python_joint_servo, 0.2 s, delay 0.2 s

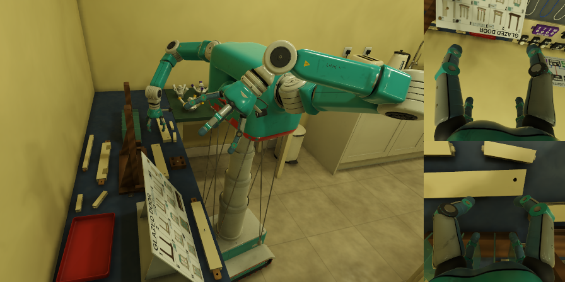R joints 34 78 -72 110 67 -56 10, 319 -424 833, -1 0 -100, 82 57 0, 88, tips 0 -51 123, 50 0 123, 0 50 123, -50 0 123. L joints 66 114 -40 130 102 -60 -4, 405 372 1288, 64 -15 -75, -47 70 -54, 126, tips 0 73 123, 73 0 123, 0 -73 123, -73 0 123. Torso joints 553. Base. Camera 654 819 1585, -42 -73 -55, -89 46 7
right.servo_j([0.589, 1.368, -1.255, 1.915, 1.169, -0.982, 0.176])
right.gripper.move(0.088)
right.move_thumb(0.000, -0.051, 0.123)
right.move_index(0.050, 0.000, 0.123)
right.move_middle(0.000, 0.050, 0.123)
right.move_ring(-0.050, 0.000, 0.123)
left.servo_j([1.147, 1.983, -0.705, 2.265, 1.782, -1.049, -0.065])
left.gripper.move(0.126)
left.move_thumb(0.000, 0.073, 0.123)
left.move_index(0.073, 0.000, 0.123)
left.move_middle(0.000, -0.073, 0.123)
left.move_ring(-0.073, 0.000, 0.123)
torso.move(0.553)
base.move(0.000, 0.000, 0.000)

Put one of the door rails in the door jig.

right.servo_j([0.523, 1.423, -1.267, 2.060, 1.056, -0.970, 0.276])
right.move_index(0.051, 0.000, 0.123)
right.move_middle(0.000, 0.051, 0.123)
right.move_ring(-0.051, 0.000, 0.123)
left.servo_j([1.147, 1.982, -0.705, 2.265, 1.782, -1.050, -0.065])
